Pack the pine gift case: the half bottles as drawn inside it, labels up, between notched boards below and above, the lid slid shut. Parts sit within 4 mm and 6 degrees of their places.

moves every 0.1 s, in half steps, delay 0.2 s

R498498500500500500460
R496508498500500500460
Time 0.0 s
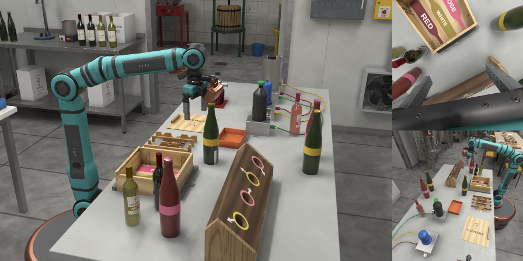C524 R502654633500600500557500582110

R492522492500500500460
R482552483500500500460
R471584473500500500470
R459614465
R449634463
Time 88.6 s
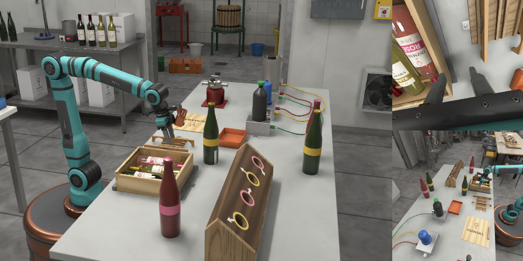C524 R473707693521598501525493597030

R470510659503500520500
R462510653501500520500
R458508641497500518500
R457506619496502514500
R464504587496502510500
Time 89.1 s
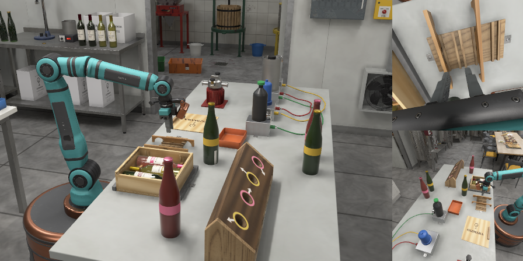C524 R469709728506600502526496597030

R476502555
R487502526500500504500
hold
hold
hold
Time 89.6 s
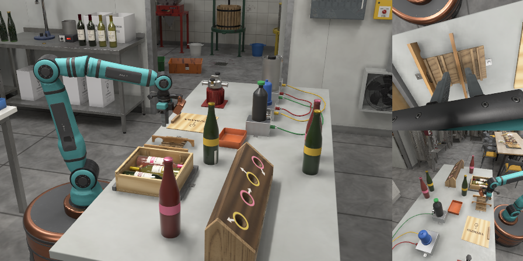C524 R463710743500600499527501596030

hold
hold
R498498498
R496498498
hold
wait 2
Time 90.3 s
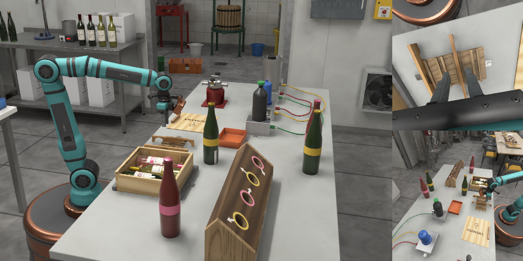C524 R463710743500600499527501596030

R500510498
R502524498
R504552498
R506572498
R504582498
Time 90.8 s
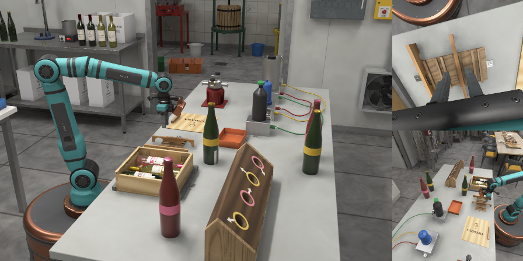C524 R463714742500600499527500596030

R502578498
R500562498
R498544498
R498522500
hold
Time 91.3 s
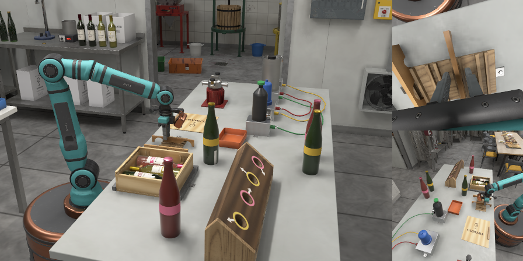C524 R464730742500600499527501596030

hold
R498498500502500500469
hold
hold
hold
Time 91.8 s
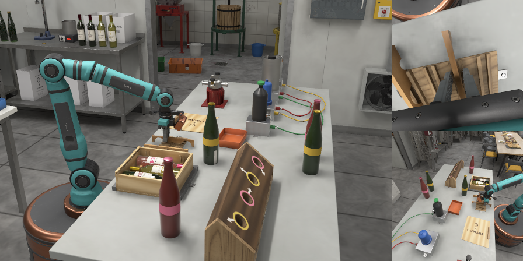C524 R464732742500600500527500596008

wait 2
R500484500
R500466500
R498432498
R496404494500502500500
R493384476500514500500
